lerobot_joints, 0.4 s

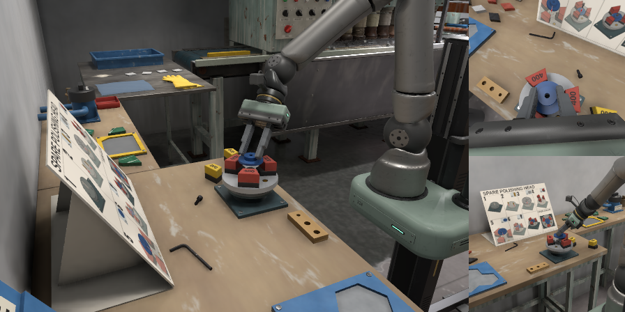R joints 68 3 46 129 58 40 78, 479 -50 124, 54 39 -74, 59 -81 0, 31. Torso joints 432. Base. Camera 842 655 471, -38 -83 -41, -91 41 1
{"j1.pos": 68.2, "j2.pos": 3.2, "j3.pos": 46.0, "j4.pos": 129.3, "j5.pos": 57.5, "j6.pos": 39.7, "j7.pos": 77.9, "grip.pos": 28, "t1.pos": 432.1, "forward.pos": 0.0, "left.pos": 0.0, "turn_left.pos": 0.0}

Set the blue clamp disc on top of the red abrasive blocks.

{"j1.pos": 67.6, "j2.pos": 5.8, "j3.pos": 46.1, "j4.pos": 131.2, "j5.pos": 60.4, "j6.pos": 35.7, "j7.pos": 73.5, "grip.pos": 18, "t1.pos": 432.2, "forward.pos": 0.1, "left.pos": 0.0, "turn_left.pos": 0.0}
